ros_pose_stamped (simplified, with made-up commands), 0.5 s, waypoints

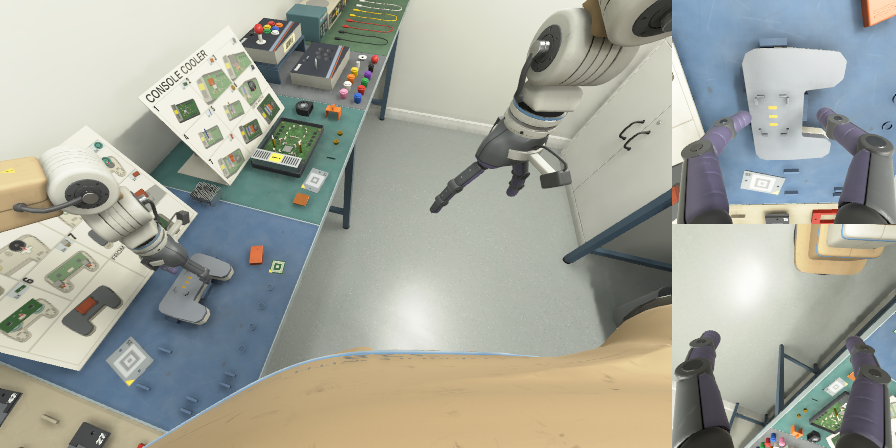R 307 -325 270, 0 0 -100, 0 100 0, 126, tips 0 -74 146, 0 74 147. L 396 244 64, 0 0 -100, -51 -86 0, 67, tips 0 42 146, 0 -42 147. Base. Camera 84 -17 633, 53 -14 -84, -25 -97 0
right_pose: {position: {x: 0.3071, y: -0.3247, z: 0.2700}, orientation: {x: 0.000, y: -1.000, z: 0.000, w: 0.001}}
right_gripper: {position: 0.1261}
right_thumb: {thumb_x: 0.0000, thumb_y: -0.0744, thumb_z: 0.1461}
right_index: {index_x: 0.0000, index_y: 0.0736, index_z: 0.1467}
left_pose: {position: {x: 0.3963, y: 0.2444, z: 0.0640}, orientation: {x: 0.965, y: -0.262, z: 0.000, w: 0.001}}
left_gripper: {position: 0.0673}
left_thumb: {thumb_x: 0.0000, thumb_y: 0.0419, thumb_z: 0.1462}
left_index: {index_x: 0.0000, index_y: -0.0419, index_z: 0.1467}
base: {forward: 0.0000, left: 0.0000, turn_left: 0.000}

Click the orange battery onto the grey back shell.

right_pose: {position: {x: 0.3076, y: -0.3266, z: 0.2693}, orientation: {x: 0.000, y: -1.000, z: -0.001, w: 0.000}}
left_pose: {position: {x: 0.4331, y: 0.1269, z: 0.0599}, orientation: {x: 0.994, y: -0.109, z: 0.001, w: -0.001}}
left_gripper: {position: 0.0255}
left_thumb: {thumb_x: 0.0000, thumb_y: 0.0201, thumb_z: 0.1431}
left_index: {index_x: 0.0000, index_y: -0.0151, index_z: 0.1425}
base: {forward: -0.0001, left: 0.0001, turn_left: 0.001}
